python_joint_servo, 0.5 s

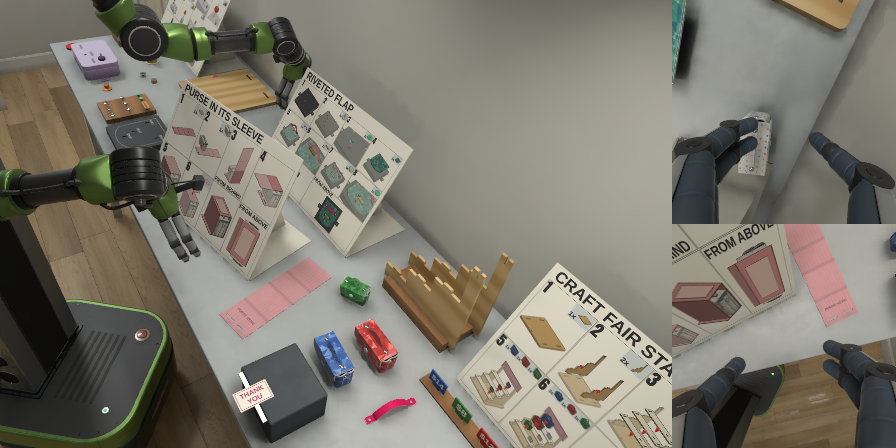R joints -8 -1 107 43 -105 73, 463 -81 1009, 23 12 -96, 52 -86 2, 85, tips 0 -51 146, 12 50 147, -12 50 147. L joints 32 25 64 -23 -55 -150, 562 572 959, -6 4 -100, 55 83 0, 56, tips 0 37 146, 12 -36 147, -12 -36 147. Torso joints 807. Base. Camera 787 -741 1725, -3 73 -69, 99 13 9
right.servo_j([-0.141, -0.025, 1.860, 0.747, -1.829, 1.269])
right.gripper.move(0.085)
right.move_thumb(0.000, -0.051, 0.146)
right.move_index(0.012, 0.050, 0.147)
right.move_middle(-0.012, 0.050, 0.147)
left.servo_j([0.557, 0.435, 1.124, -0.396, -0.960, -2.611])
left.gripper.move(0.056)
left.move_thumb(0.000, 0.037, 0.146)
left.move_index(0.012, -0.036, 0.147)
left.move_middle(-0.012, -0.036, 0.147)
torso.move(0.807)
base.move(0.000, 0.000, 0.000)

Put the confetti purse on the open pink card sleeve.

right.move_thumb(0.000, -0.052, 0.146)
right.move_index(0.012, 0.051, 0.147)
right.move_middle(-0.012, 0.051, 0.147)
left.servo_j([0.513, 0.353, 1.210, -0.346, -0.943, -2.628])
left.gripper.move(0.062)
left.move_thumb(0.000, 0.040, 0.146)
left.move_index(0.012, -0.039, 0.147)
left.move_middle(-0.012, -0.039, 0.147)
